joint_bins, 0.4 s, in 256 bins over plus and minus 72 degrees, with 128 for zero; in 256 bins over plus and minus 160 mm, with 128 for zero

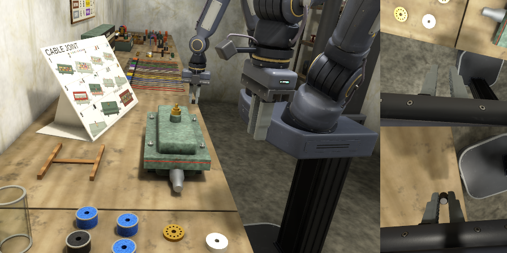R joints -33 36 -49 132 20 20 78, 324 -242 54, 0 0 -100, -96 28 0, 14. L joints 31 12 5 96 -21 65 -18, 391 435 217, 0 0 -100, 0 -100 0, 18. Torso joints 586. Base. Camera 655 908 427, -25 -89 -38, -97 24 9

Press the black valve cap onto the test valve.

99 131 127 115 120 149 136 14 128 128 128 128 128 128 128 42 128 128 128 128
